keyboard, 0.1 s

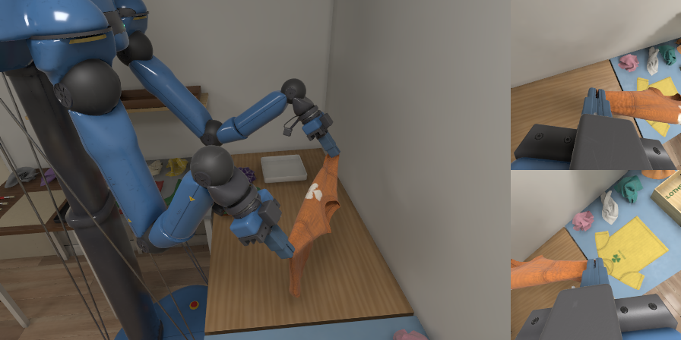R 38 446 415, 56 82 -12, -38 13 -91, 2. L 223 447 811, 54 78 -32, -44 -7 -90, 3. Camera 895, -2 53 85, 100 5 0

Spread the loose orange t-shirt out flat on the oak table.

R> a2 f7 w3 e1 j1 x2 L> d4 f6 s1 i1 e1 l1 x3
